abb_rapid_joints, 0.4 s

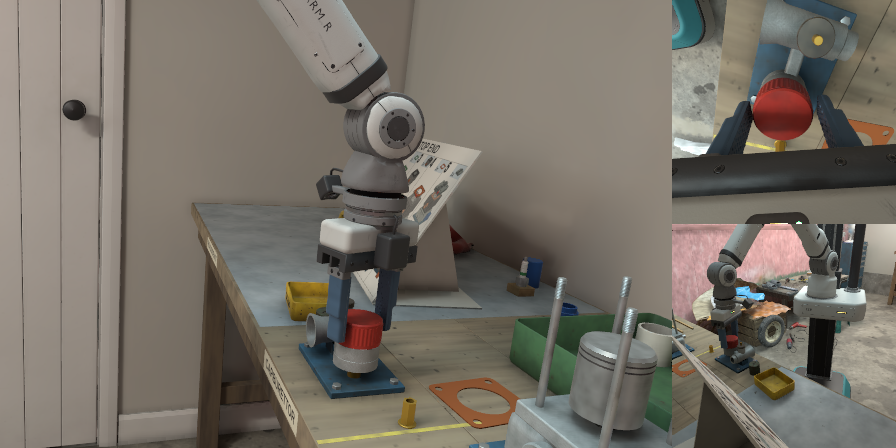R joints 25 42 95 0 42 68, 580 -243 72, 0 0 -100, 100 -6 0, 62. Torso joints 484. Camera 123 -641 307, 70 69 -20, 71 -69 10
MoveAbsJ [25.1,42.5,95.3,0.0,42.4,68.3], vmax, fine, tool0;
g_MoveTo 61.6;
Set_torso [484.1];

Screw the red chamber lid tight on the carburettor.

MoveAbsJ [25.0,42.4,95.4,-0.2,42.3,46.7], vmax, fine, tool0;
